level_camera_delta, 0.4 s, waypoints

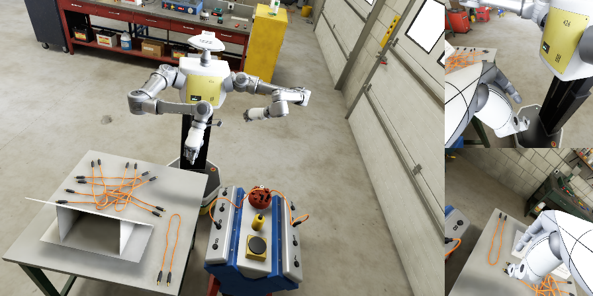R -9 854 859, -1 100 1, -31 0 -95, 15, tips 15 29 134, 17 73 135, 7 47 80, -11 43 71. L 284 857 1255, -4 79 61, 99 -4 12, 15, tips 15 -29 134, 16 -73 135, 7 -46 80, -11 -44 71. Base. Camera 1200, 10 66 74, 99 -14 0

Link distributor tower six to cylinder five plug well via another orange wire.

R500500500500500501501t500500500i500500500m500500499r500500500 L500500499500501500501t500500500i500500500m500500499r500500500 B515387551
